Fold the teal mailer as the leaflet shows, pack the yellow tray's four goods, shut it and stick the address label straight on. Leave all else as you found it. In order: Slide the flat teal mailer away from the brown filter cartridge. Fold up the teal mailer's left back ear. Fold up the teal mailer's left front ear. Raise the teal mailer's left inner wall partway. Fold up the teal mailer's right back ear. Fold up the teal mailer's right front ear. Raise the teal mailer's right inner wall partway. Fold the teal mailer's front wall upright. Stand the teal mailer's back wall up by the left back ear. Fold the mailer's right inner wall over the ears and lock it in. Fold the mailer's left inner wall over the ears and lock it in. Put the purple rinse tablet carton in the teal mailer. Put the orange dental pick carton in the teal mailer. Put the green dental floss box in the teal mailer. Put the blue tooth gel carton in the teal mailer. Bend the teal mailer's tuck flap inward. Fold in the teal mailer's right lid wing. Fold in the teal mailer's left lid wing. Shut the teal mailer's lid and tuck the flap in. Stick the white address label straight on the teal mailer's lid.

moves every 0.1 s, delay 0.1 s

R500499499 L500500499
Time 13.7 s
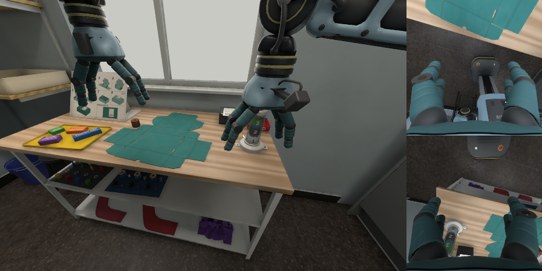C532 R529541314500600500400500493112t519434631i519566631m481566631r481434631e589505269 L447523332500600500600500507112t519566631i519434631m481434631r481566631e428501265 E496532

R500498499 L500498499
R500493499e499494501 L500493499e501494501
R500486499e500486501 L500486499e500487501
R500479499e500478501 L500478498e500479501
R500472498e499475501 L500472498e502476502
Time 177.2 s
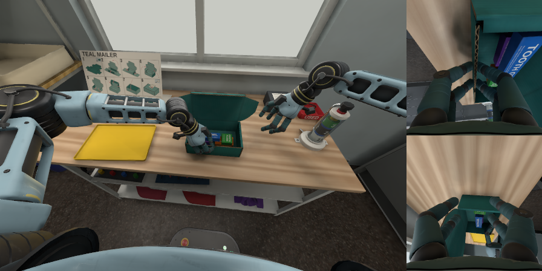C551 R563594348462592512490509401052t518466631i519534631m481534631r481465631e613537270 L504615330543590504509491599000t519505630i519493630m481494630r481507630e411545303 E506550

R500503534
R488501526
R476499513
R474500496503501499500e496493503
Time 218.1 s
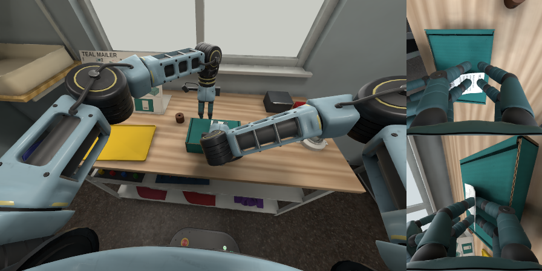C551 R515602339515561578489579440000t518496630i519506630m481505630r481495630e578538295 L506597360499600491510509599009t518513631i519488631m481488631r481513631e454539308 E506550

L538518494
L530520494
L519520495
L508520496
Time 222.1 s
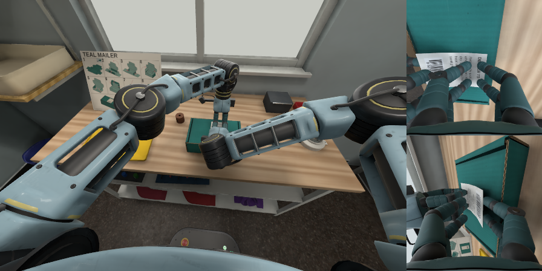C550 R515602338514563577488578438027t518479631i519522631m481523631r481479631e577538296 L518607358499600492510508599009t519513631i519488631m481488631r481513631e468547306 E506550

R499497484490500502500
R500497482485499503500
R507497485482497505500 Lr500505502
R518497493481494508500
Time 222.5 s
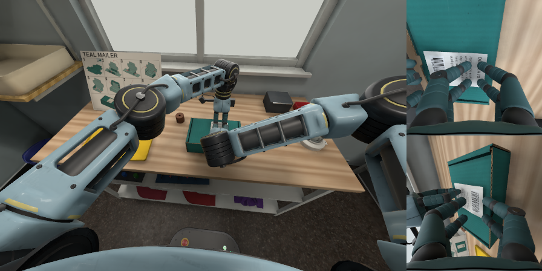C550 R516602332511574566487567427027t518479631i519522631m481522631r481479631e582537294 L518607358499600492510508599009t519513631i519488631m481488631r481513631e468547306 E506550

R529496500482492510500
R536496504483490512500
R538496506484490512500
R538497508484490513500 Lt500509503
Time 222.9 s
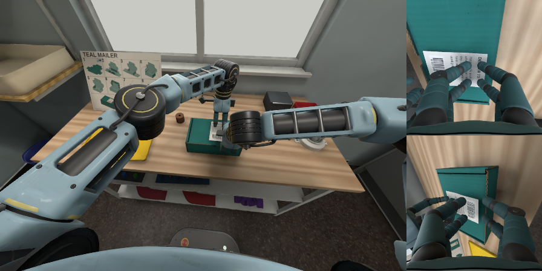C550 R526601332495587549488549413027t518479631i519522631m481522631r481479631e601539284 L518607359499600492510508599009t519513631i519488631m481488631r481513631e467547306 E506550

R533499511484492513500
R526502514483494513500
R520506517483495513500
R515507519482497514500 Lr500504502
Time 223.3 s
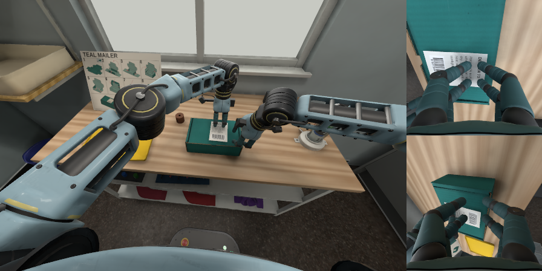C550 R536601336477593530490528405027t518479631i519522631m481522631r481479631e610543276 L518607359499600492510508599009t519513631i519488631m481488631r481513631e467547306 E506550

R513509519482497514500e498511504
R512509519482498513500e494511508
R510511517485498511500e491511511 Lt500508503
R507513512488499508500
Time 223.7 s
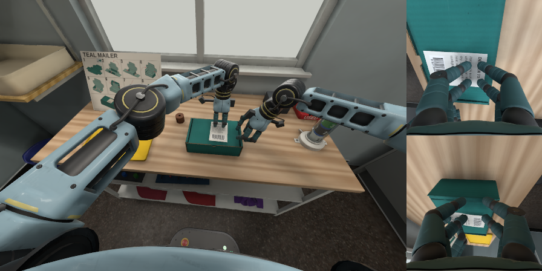C550 R540604341462592509490505401027t518479631i519522631m481522631r481479631e609547278 L518607359499600492510508599009t519513631i519488631m481488631r481513631e467547306 E506550

R503516508492499505500 Lr500504503
R501517505495500503500
R500515503497500501500
R499510502 Lr500504502
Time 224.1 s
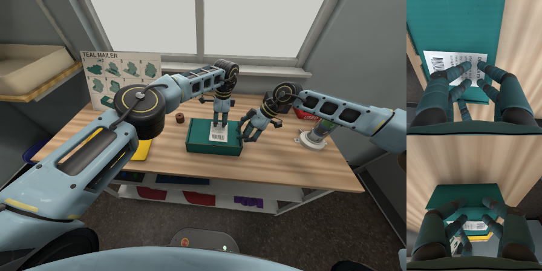C550 R541610344457590501490497401027t518479631i519522631m481522631r481480630e607550280 L518607359500600492510508599009t519513631i519488631m481488631r481513632e467547306 E506550

Rr500499501
R499505500
Rr500498502
Rr500497502
L498508499500501501500r500504501
Rr500496502 L495507494505501500500
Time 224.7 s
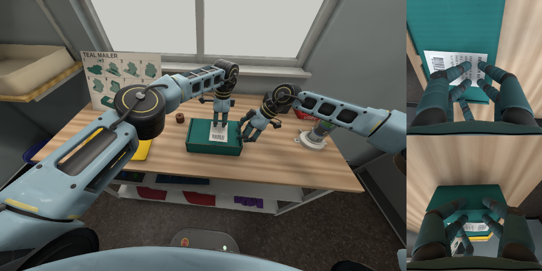C550 R541610344457590502490498400027t518479631i519522631m481522631r481481630e607551280 L518607359500600492510508599009t519513632i519488631m481488631r481513632e467547306 E506550

Rr500496503 L490507487510500500500t500507502e454478512
Rr500495503 L488507478509500499500r500503501e451475510
L488507471505500499500
Rr500493503 L491507468t501500500r500499500
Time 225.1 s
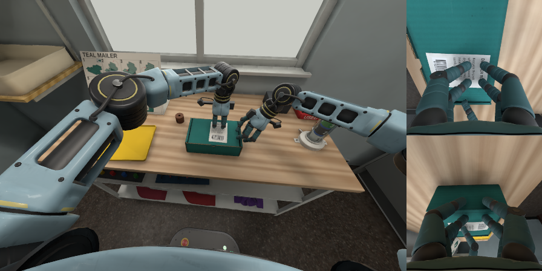C550 R541610344457590502491498400027t518479631i519522631m481522631r481482630e607550280 L515607355499600504510496599017t518521633i519488631m481488631r481516632e453539309 E506550

Rr500492503 L494507467t501493498i500502499m500502499r500495498
L497507468t500486496i500507497m500507497r500489496
Rr500491503 L500507471t500483494i500512495m500512495r500484493
L506506481t500481493i500517492m500517492r500481491
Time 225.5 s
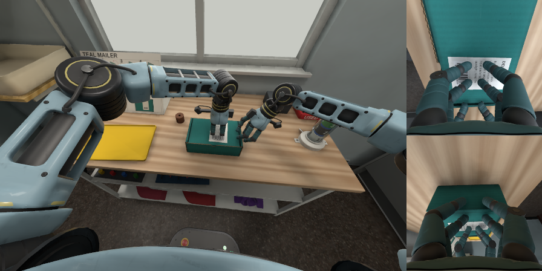C550 R541609344457590502490498400027t518479631i519522631m481522631r481482630e607550280 L514608344500600506510494599010t519518632i519491630m481491630r481510630e447535309 E506550

Rr500490504 L511504494t500488495i500512494m500512494r500487493
Rr500489504 L512502509t500495498i500506497m500508496r500491496
L509501520t500498500i500502499m500504498r500495498
Rr500488503 L505501527t500500501i500500501m500502500r500498500
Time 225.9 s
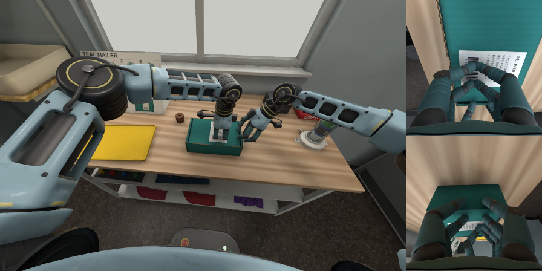C550 R541609344457590502490498400027t518479631i519522631m481522631r481481631e607550280 L518608343500600504510496599000t519508628i519497627m481494628r481506628e451537309 E506550

L502501531t500501501i500498501m500501500r500499500
Rr500488503 L502501532t500502501i500498501m500499501r500501501
L502502532t500502501i500497501m500499501r500502501
Rr500488503 L501502524t500503501i500497501m500498501r500503501
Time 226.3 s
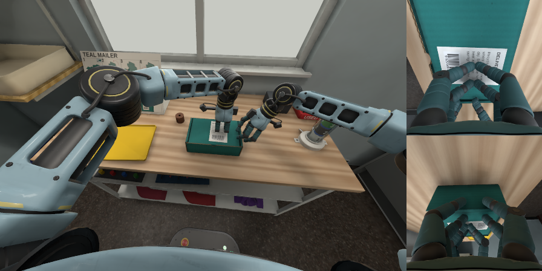C550 R541609344457590502490498400027t518479631i519522631m481522631r481480631e607550280 L519608353500600503510497599000t519508629i519494629m481492629r481506629e459541308 E506550

Li500497501m500498501r500504501
Rr500487502 Lt500503502i500497501m500498501
L498503503r500503501
Lt500502501i500499501r500501501
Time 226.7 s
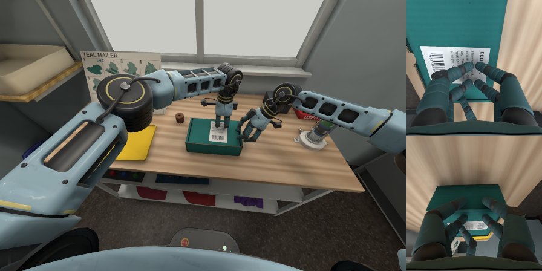C550 R541609344457590502491498400027t518479631i519522631m481522631r481480631e607550280 L520608358500600503510497599002t519509629i519491630m481490630r481509629e461543308 E506550

Rr500487503 Lr500501501
R499501500t500491500i500509500m500508500r500477501 L498499502t500503501i500498501r500502501
R499487500t500490500i500510500m500509500r500474501 L496485501t500508501i500492501m500494501r500508501
R501473499500500498500r500472500 L491472500501500499500t500516501i500484501m500485501r500517501
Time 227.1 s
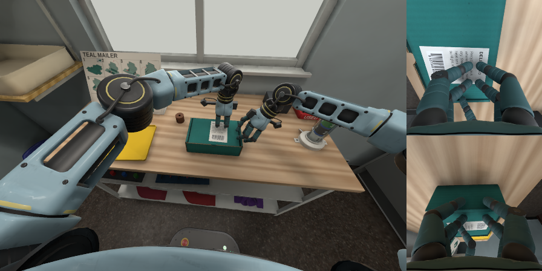C550 R541609343457590501491497400038t518473631i519527631m481527631r481468632e607550280 L519606358500600503510497599007t519512630i519489631m481489630r481511630e461542307 E506550

R503465495501500496500r500488500 L477465494501500497500t500519501i500480501m500480501r500520501
R507466489503500494500m500502500r500506499 L462467487502500496500m500484500
R511472488504501493500r500513500 L448474482502501494500
R513477488504501492500 L440479481502501493500
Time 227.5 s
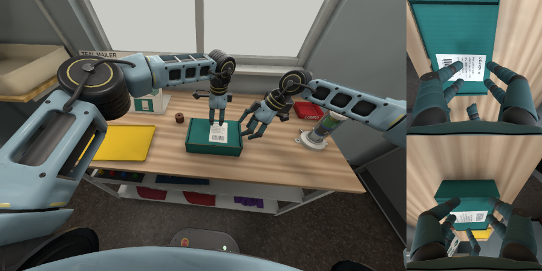C551 R543597341462592504490501400046t518469631i519531631m481531631r481461631e609545276 L509596354504600506510494599044t519530631i519471632m481470631r481529631e444533308 E506550

R515479489504501492500 L436482481502501492500
R515479488505500492500r500504499 L435483480502501493500e423489479
R515479487505500491500 L435483480502501493500
R515480487505500491500r500501500 L435483479502500493500r500501500
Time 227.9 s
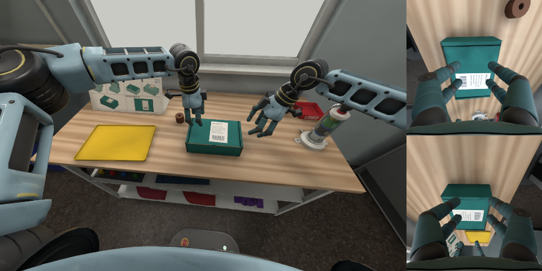C551 R549590337471595510490507401046t518469631i519531631m481531631r481468631e613541271 L488589348514599509511489599046t519531631i519469632m481469631r481530631e416528301 E506550

R515480487505500491500 L435483480501500493500
R514482489504500492500 L441485482501501494500
R509488493503500495500 L461490488501501496500
L481495494
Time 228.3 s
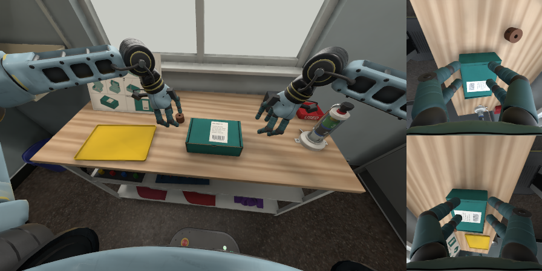C551 R554584334480597515491514401046t518469631i519532631m481531631r481468631e616538268 L469584342522597512510486598046t519531631i519469632m481469631r481531631e396531289 E506550

R502499499
hold
L500500499
hold
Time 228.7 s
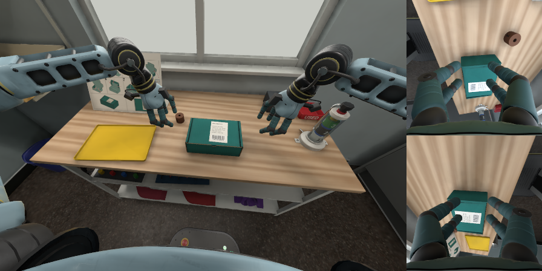C551 R555584334480597516491514401046t518469631i519532631m481531631r481468631e615538267 L467584342522597512510486598046t519531631i519469632m481469631r481531631e395531288 E506550

hold
hold
R500500498
hold
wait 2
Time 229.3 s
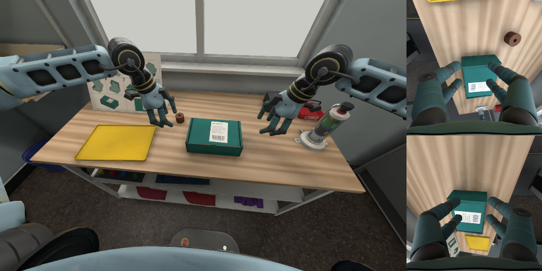C551 R555584334480597516491514401046t518469631i519532631m481531631r481468631e616538267 L467584342522597512510486598046t519531631i519469632m481469631r481531631e395531288 E506550

hold
hold
hold
hold
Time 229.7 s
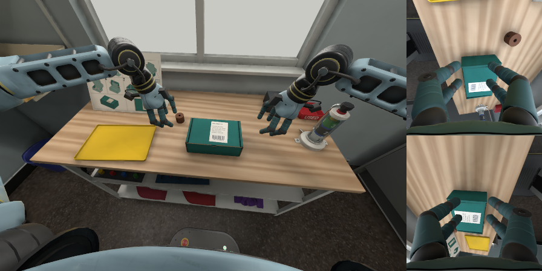C551 R555584333480597516491514401046t518469631i519532631m481531631r481468631e616538267 L467584342522597512510486598046t519531631i519469632m481469631r481531631e395531288 E506550

hold
hold
hold
hold
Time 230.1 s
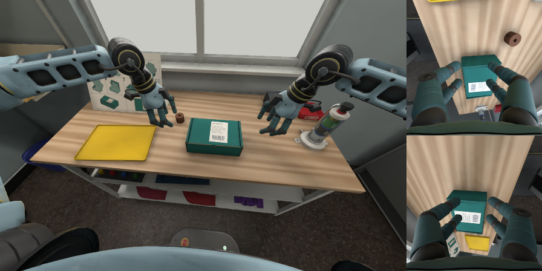C551 R555584333480597516491514401046t518469631i519532631m481531631r481468631e616538267 L467584342522597512510486598046t519531631i519469632m481469631r481531631e395531288 E506550

done
